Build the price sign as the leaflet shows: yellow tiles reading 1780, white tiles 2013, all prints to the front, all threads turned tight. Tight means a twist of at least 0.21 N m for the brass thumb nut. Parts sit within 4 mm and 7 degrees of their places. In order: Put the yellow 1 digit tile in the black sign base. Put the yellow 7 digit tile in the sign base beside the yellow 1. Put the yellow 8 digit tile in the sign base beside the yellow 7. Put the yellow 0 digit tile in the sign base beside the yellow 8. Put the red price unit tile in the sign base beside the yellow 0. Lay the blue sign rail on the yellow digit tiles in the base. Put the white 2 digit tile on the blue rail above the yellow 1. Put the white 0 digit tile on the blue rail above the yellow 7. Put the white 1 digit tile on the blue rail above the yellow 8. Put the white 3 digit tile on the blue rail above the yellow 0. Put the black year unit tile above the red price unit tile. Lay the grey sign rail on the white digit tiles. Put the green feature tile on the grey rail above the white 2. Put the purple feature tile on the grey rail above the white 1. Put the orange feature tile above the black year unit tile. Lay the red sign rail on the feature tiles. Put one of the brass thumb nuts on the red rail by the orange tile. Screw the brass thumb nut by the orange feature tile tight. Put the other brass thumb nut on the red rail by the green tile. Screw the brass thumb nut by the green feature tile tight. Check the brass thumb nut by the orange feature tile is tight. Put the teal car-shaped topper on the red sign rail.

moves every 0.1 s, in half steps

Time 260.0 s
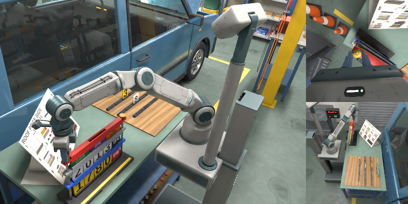C534 R437692428499600500492500600027e502635487

R500500500500588500500
R500502500500608500500
R500502500500610500500
R501502502500610500500
R501502502500610500500
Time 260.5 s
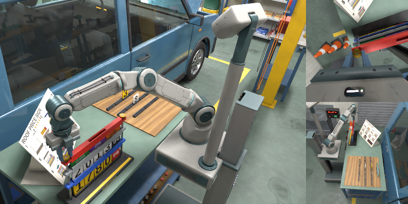C534 R437692428500600500577501563027e504633484

R501502502500610500500
R501502502500610500500
R501502502500608500500
R501502502500608500500
R501502502500610500500
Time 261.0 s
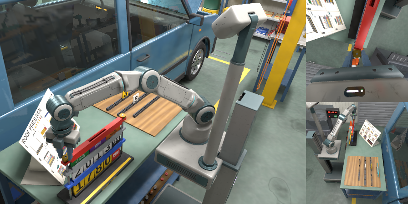C534 R437693428500600499596500471027e507631481

R501502502502610499500
R501502502502610499500
R501502502501610502500
R501502502501610502500
R501502502502610499500
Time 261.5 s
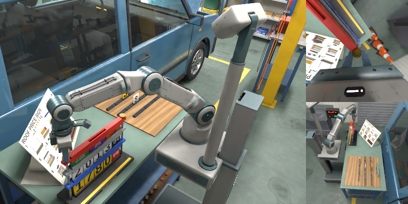C534 R436693428499600499538500408027e510630478

R501502502502610499500
R501502502500608500500
R501502502500608500500
R501502502500610500500
R501502502500610500500
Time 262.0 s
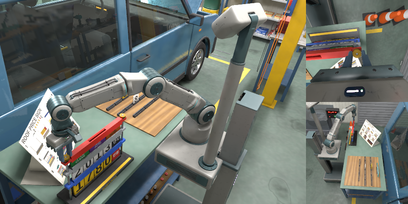C534 R437693428499600500437499423027e512630474

R501500502500610500500
R501500502500610500500
R501500502500610500500
R501500502500610500500
R501500502500610500500
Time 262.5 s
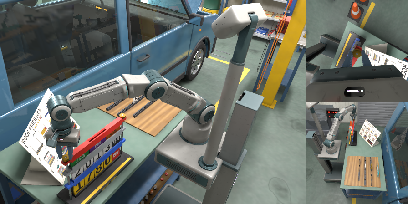C534 R437693428500600499401500510027e514630470

R501500502500610500500
R501500502502602499500
R501500502502566499500
hold
hold
